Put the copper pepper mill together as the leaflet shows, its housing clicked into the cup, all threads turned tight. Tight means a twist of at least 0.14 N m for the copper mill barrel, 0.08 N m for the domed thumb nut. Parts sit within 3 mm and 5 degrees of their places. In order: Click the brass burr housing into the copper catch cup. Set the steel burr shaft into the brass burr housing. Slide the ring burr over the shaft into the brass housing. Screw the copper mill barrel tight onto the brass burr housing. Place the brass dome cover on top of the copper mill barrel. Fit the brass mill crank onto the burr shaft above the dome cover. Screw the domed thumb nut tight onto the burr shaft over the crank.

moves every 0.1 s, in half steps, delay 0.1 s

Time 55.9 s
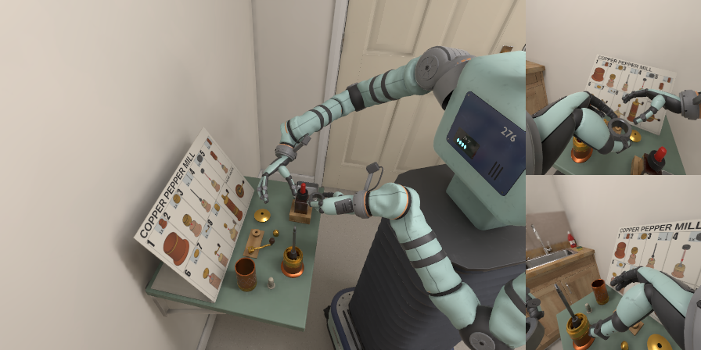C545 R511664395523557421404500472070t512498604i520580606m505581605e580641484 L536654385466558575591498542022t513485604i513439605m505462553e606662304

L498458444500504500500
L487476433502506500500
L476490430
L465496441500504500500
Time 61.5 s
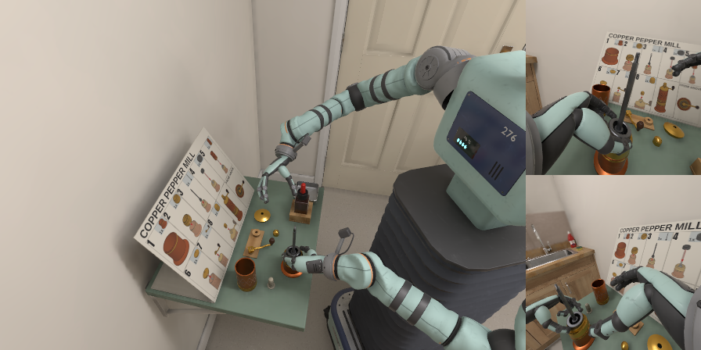C545 R511664395523557421404500472070t512498604i520580606m505581605e580641484 L519687365470558576593502536024t513487605i513437605m505464563e612661293

Lt500499500i500502500
Lt500493499i501508499m500500498
Lt501486498i502514497m500500497
Lt501483497i502516496
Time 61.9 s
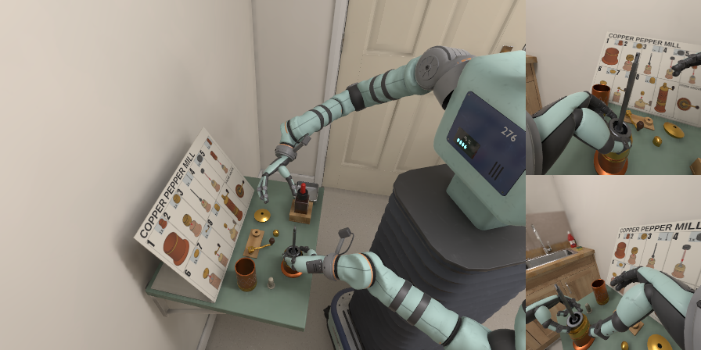C545 R511664395523557421404500472070t512498604i520580606m505581605e580641484 L519687365470558576593502536023t513486605i513438606m505464562e612661293

Lt501482496i502518495m500500497
Lm500500497
Li502517496
Lm500500497
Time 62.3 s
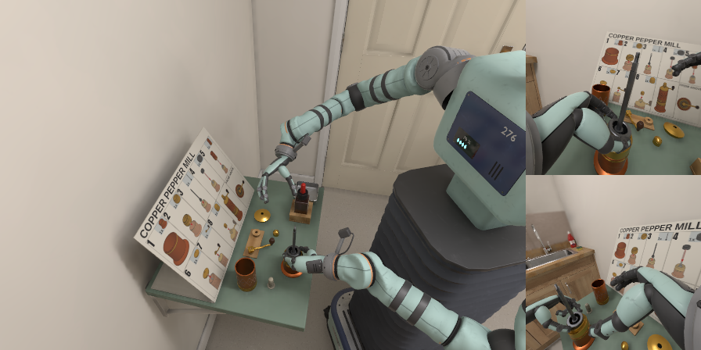C545 R511664395523557421404500472070t512498604i520580606m505581605e580641484 L519687365470558576593502536021t513485604i513439605m505464558e612661293

L502494500504500502500
L502492500508500503500
L504494498510500503500m500500498
L504496496514500503500
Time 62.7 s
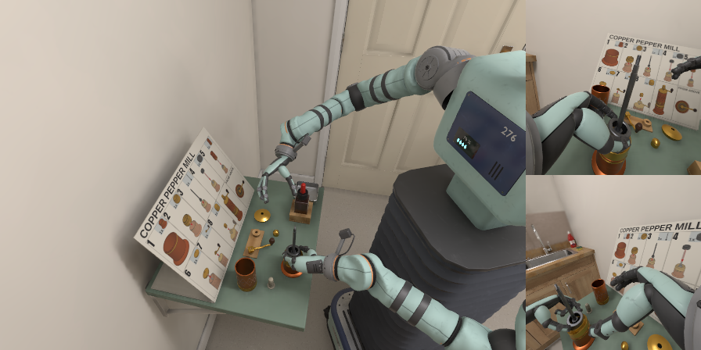C545 R511664395523557421404500472070t512498604i520580606m505581605e580641484 L519687365469554578593502536021t513485604i513439605m505464556e612661293

L502496496514500503500
L502498496514500503500m500499498
L502500498512500503500
L504500498512500503500
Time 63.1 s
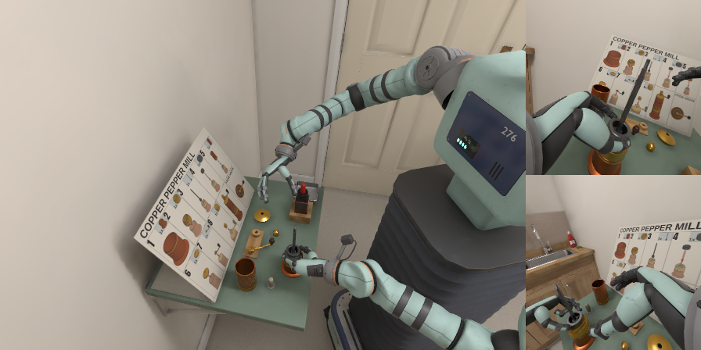C545 R511664395523557421404500472070t512498604i520580606m505581605e580641484 L519687365468545583593500536021t512485604i513439605m505463554e614662293

L504500498510500503500
L504502498508500503500
L502504498506500502500
L502502498
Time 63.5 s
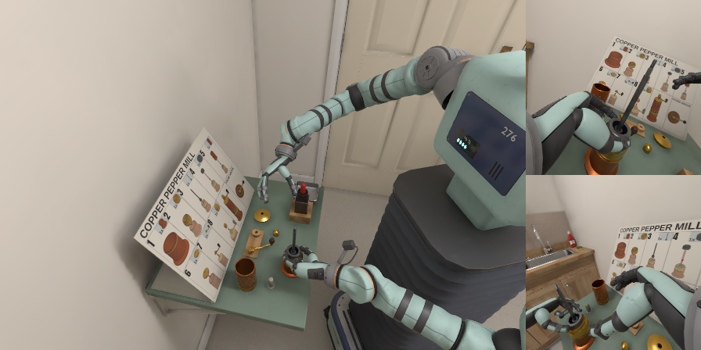C545 R511664395523557421404500472070t512498604i520580606m505581605e580641484 L520687365467539586593499536021t512485604i513439605m505463553e616663294

hold
L502498498
Lt503483497
hold
hold
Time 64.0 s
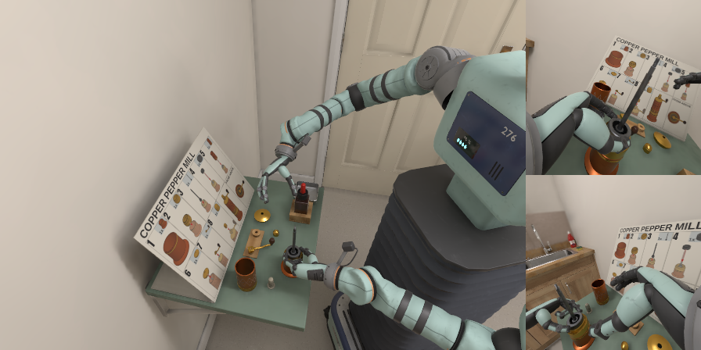C545 R511664395523557421404500472070t512498604i520580606m505581605e580641484 L520688365467538586593499536021t512485604i513439605m505463553e616663294

L502498498t501490498i501510498
L502500500t499499500i500501500
Lt499501500i500499500
Lt499501500i500498500
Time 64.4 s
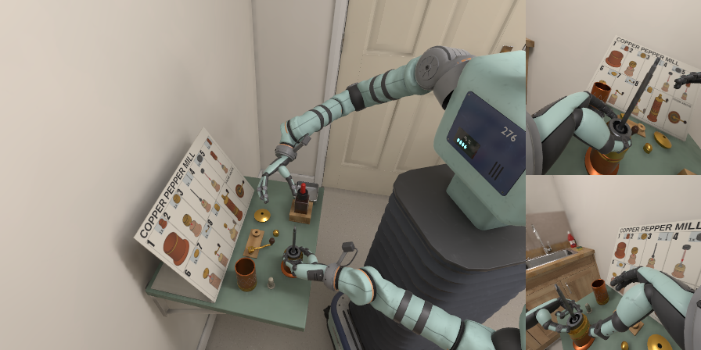C545 R511664395523557421404500472070t512498604i520580606m505581605e580641484 L519688365467538586593499536023t513486605i513439605m505463553e616663294

Lt500502500i500498500
Lt500502500i500498500
Lt500507500i500492500m500501503
Lt500509500i500489500m500501506
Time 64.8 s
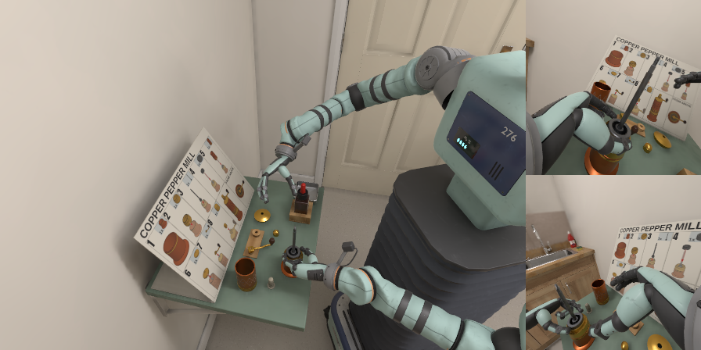C545 R511664395523557421404500472070t512498604i520580606m505581605e580641484 L520688365467538586593499536027t513488605i513436606m505463553e616663294

Lt500507500m500501506
Lm500500505
R500498494502498502500 L506496494t500503500i500497500m500500504
R490500479507492508500 L510492479t500507500i500493500
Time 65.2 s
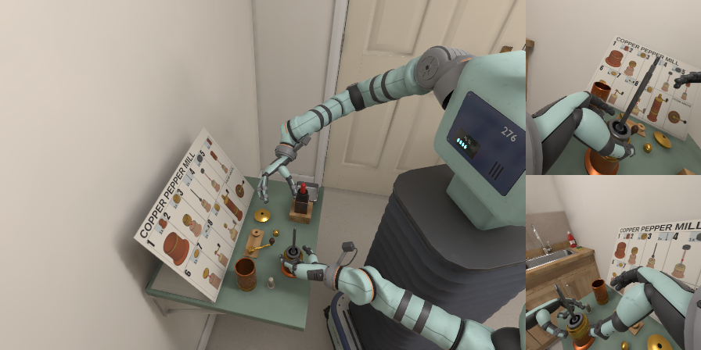C545 R511664395523558422404500472070t512498604i520580606m505581605e580641484 L520688365467538586593499536039t512496605i513425606m505464559e616663294

R481502463511486511500 L513490467
R478504454517480515500 L515488463496500498500
R476504452520476521500 L517488465490500497500m500499501
R478502456520474521500 L516492473479500494500e495482462
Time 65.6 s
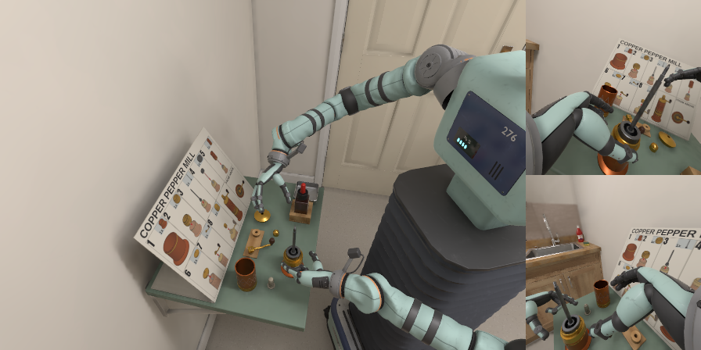C545 R507666388526567431409494460070t512498604i520580606m505581605e573641478 L522686358467541585593499536049t512502605i513419606m505464562e618661288

R481502461522476520500 L511496487475500492500e484482471
R481502463522476520500 L504504504477500494500
R483500465520476521500 L501508512484500495500
R483500467520476521500
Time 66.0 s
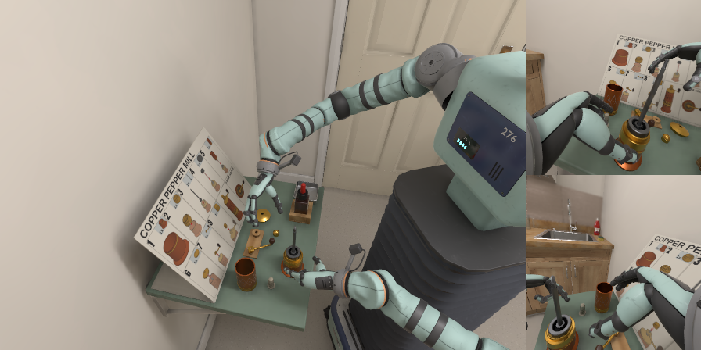C545 R502667379527581448420489442070t512498604i520580606m505581605e562638468 L524688356470556577593500536049t512503605i513419606m505463562e616658283

R485502465520476521500 L502500502
R485502463522476520500
R485502463522476520500
R485500463520476521500 L502496500
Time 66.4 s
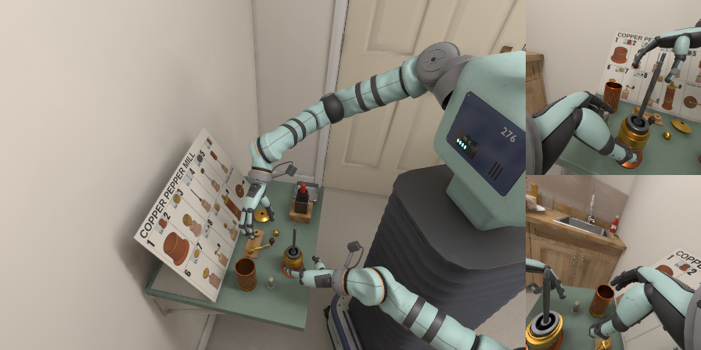C545 R498669372522591466434488426070t512498604i520580606m505581605e555635459 L524688356470557576593500537049t512503605i513419606m505463562e616659284

R485502463520476521500
R483504463520476521500
R483504463520476521500
R483508459522476518500
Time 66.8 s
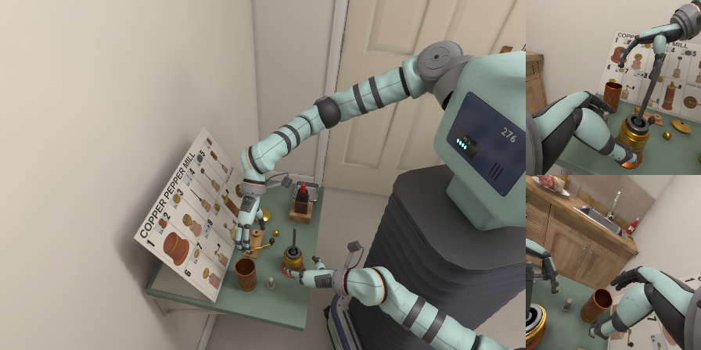C545 R493671365513598484451492413070t512498604i520580606m505581605e548631447 L524688356470557576593500537049t512503605i513419606m505463562e616659284

R480512455520478519500
R481520457515480517500
R483528467511486513500
R493530483507494508500
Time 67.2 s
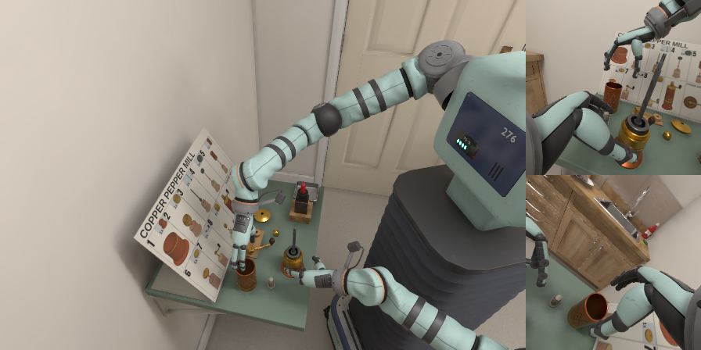C545 R488675356502600498466499406070t512498604i520580606m505581605e545627432 L524688356470557576593500537049t512503605i513419606m505463562e616659284

R500526496
R502514502
hold
hold
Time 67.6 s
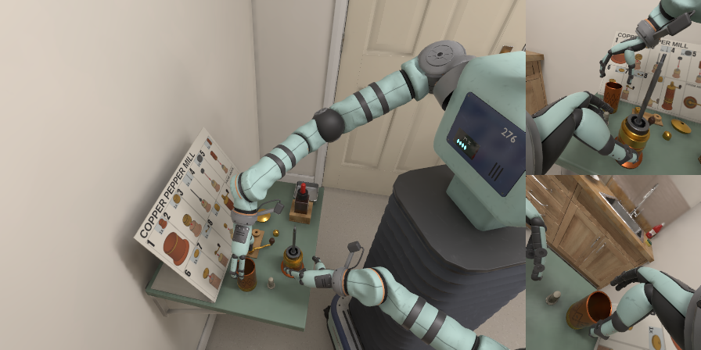C545 R487680354500600500468500405070t512498604i520580606m505581605e546627427 L524688356470557576593500536049t512503605i513419606m505463562e616659284

hold
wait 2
R502496504 L502498502
L502498504
hold
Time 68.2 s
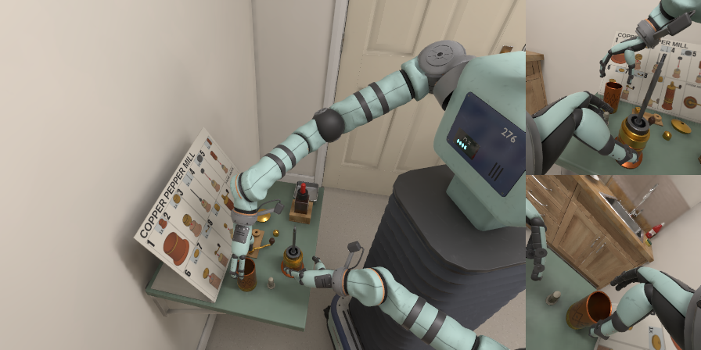C545 R487680355500600500468500405070t512498604i520580606m505581605e546627427 L524688356470557576593500536049t512503605i513419606m505463562e616659284

R502498502
hold
hold
Lt500501500i500499500m500500501
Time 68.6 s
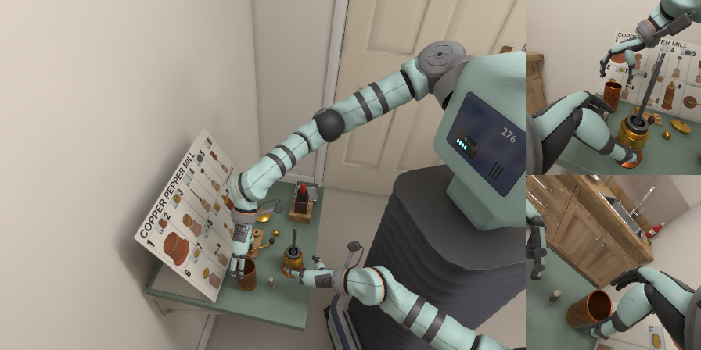C545 R487680355500600500468500405070t512498604i520580606m505581605e546627427 L524689357470557576593500536049t512503605i513419606m505463562e616659285

Lt500503500i502497500m499499513
Lt500505499i505494499m499484532
Lt500506499i506494499m499464540
Lt500505499i506495499m501453530
Lm501460513
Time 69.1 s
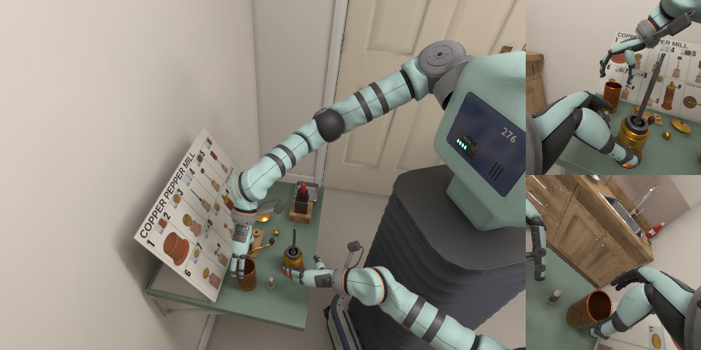C545 R487680355500600500468500405070t512498604i520580606m505581605e546627427 L524689357470557576593500536062t512507604i517413605m504452592e616659285

Lm501476502
hold
hold
R504508502 L498510506t500494501i500502501m500502500
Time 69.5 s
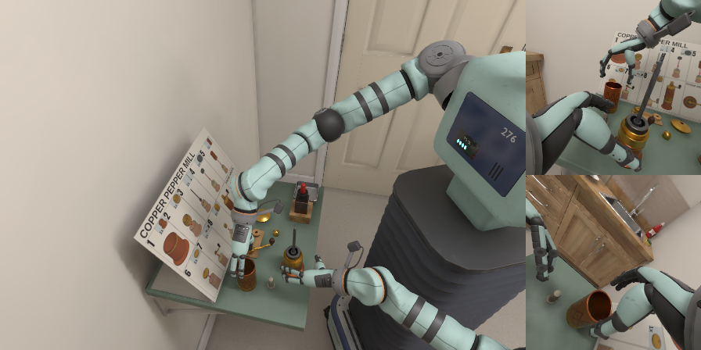C545 R487680355500600500468500405070t512498604i520580606m505581605e546627427 L524689357470557576593500536081t512510603i520411604m505412605e616659285

R504518502 L495524512t500493501i500505501m500505500
R502524502 L493532519498502500500
R500524502 L494534523t500497500i500506500m500505500
R502518500 L492528525t500496500i500501500m500501500
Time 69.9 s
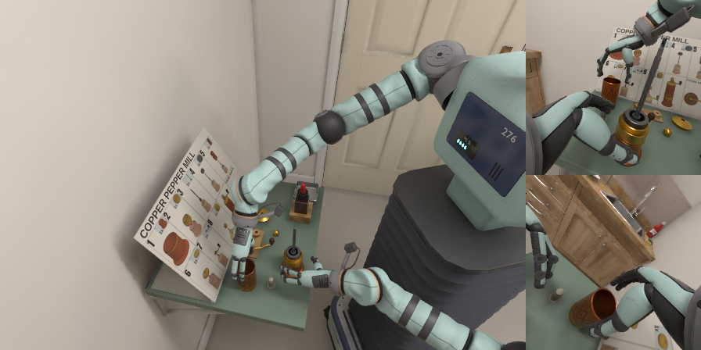C545 R487684355500600500468500405070t512498604i520580606m505581605e546629425 L523693359471557576593500536076t512504604i520415605m505415605e615660288

R504512502 L492522527t500491501i499504501m500504500
L494514523t500501500i500501500m500501500
L495508516
R502498500 L499502508
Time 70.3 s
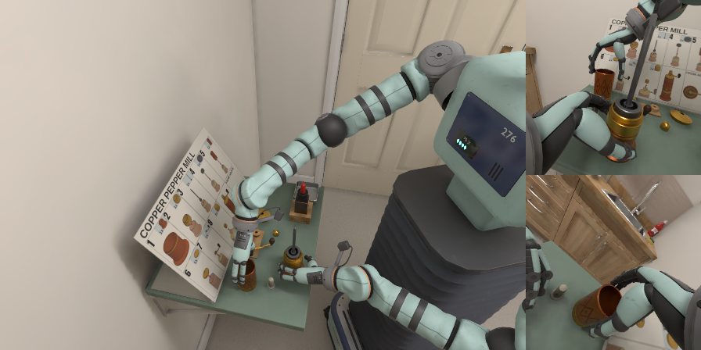C545 R487688355500600500468500405070t512498604i520580606m505581605e547630424 L521699364471558576594500535067t512498605i520419606m505418605e613662295

R502498500
L502498500
hold
Rt500504500i500499499m500497500 Lt500497500i500503500m500503500
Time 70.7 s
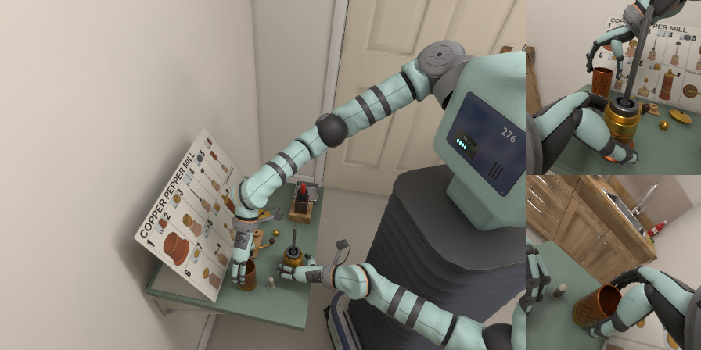C545 R487688355500600500468500405070t512498604i520580606m505581605e547630424 L520700365471558576593500536072t512503604i520419605m505418605e613662296

Rt500506500i500497499m500495500 Lt500495500i500505500m500505500
Ri500497500 Li500505500
Rt500506500i500495500m500495500 Lt500495500i500505500m500505500
Rt500506500i500494500m500495500 Lt500495500i500505500m500505500
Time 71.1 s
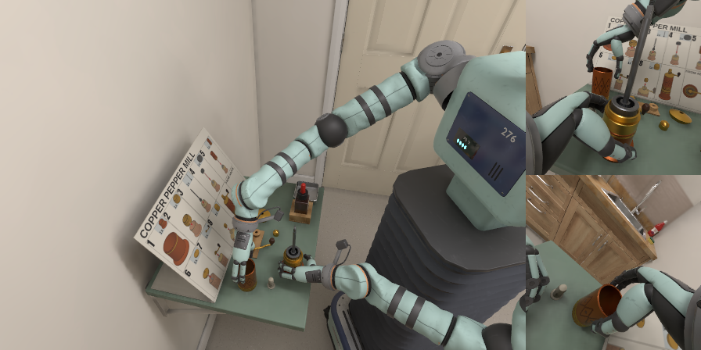C545 R487688355500600500468500405061t512503604i520577605m505576605e547630424 L520700365471558576593500536063t512499604i520423605m505423605e613663296

Rt500506500m500495500 Lt500495500i500505500m500505500
Rt500505500i500495500m500495500 Lt500495500i500505500m500505500
Rt500505500i500494500m500495500 Lt500495500i500505500m500505500
Rt500499500m500500499 Lt500496500i499500500m500505500
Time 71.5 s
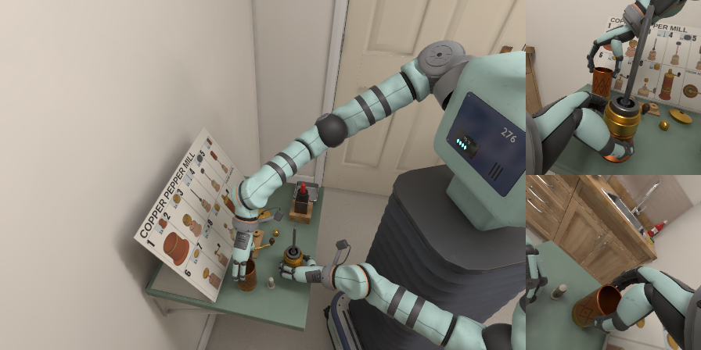C545 R487688355500600500468500405050t513508604i520571605m505572605e547630424 L520700365471558576593500536053t512493604i520428605m505428605e613663296

Rt501513499i500495500m500494499 Lt500496500i500499500m500499500
Rt502528495i499489499m500488497 Lt501493500i500504500m500503499
Rt503539489i499483498m500483496 Lt502479497i499512499m500510498
Rm500483496 Lt503467492i499519498m500518496
Rt503537488i498480496m500480495 Lt503464490i498519497m500519495
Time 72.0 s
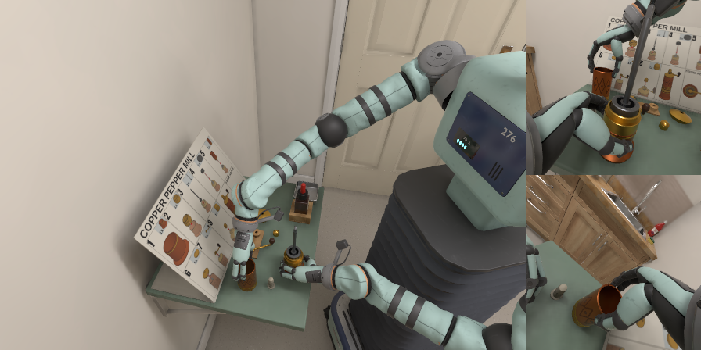C545 R487688355500600500468500405046t512511604i520570605m505570605e547630424 L520700365471558576593500536048t513490604i520430605m505430605e613663296

Lt503463489i499520497m500519495
hold
hold
Lm499519495
hold
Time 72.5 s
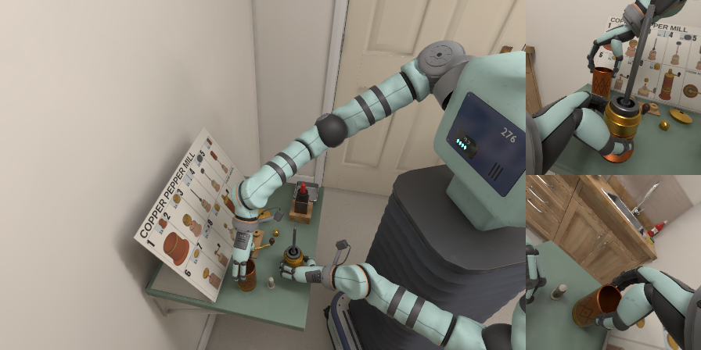C545 R487688355500600500468500405046t512511604i521569605m505570605e547630424 L520700365471558576593500536047t513489605i521430605m506430605e613662296

hold
hold
R504478502500498500500
R504458502500496500500
R504436502500490500500
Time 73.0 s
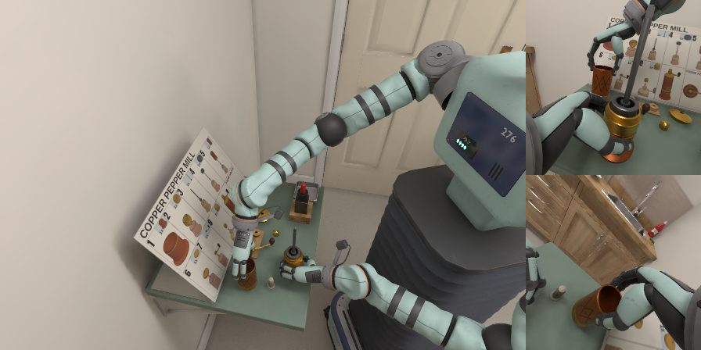C545 R487685355500600500469500405046t512511605i521569605m505570605e547629424 L520700365471558576593500536047t513489605i521430605m505430605e613663296

R506420502500482500500
R506406504500474500500t505537488
R508400503500466500500
R508404503500464500500
